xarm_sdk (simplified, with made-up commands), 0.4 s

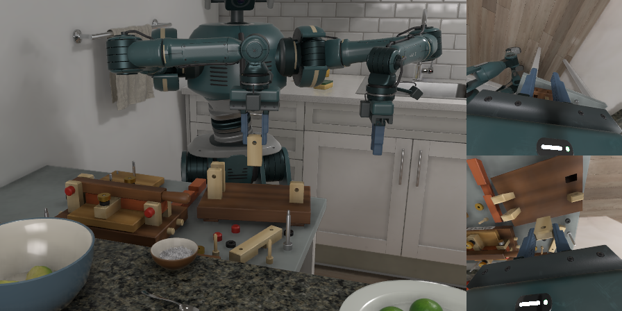R 425 -5 203, 0 0 -100, 25 97 0, 33. L 422 293 168, 0 0 -100, 97 -24 0, 29. Base. Camera 1574 -176 543, -95 10 -31, 11 99 -1
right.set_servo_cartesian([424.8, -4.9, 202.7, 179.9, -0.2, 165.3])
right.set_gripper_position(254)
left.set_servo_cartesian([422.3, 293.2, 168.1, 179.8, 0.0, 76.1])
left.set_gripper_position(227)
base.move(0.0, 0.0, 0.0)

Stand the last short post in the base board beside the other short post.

right.set_servo_cartesian([390.5, 85.5, 165.4, 180.0, -0.1, 165.7])
right.set_gripper_position(0)
left.set_servo_cartesian([421.2, 336.3, 167.9, 179.9, -0.1, 76.1])
base.move(0.0, -0.1, 0.0)
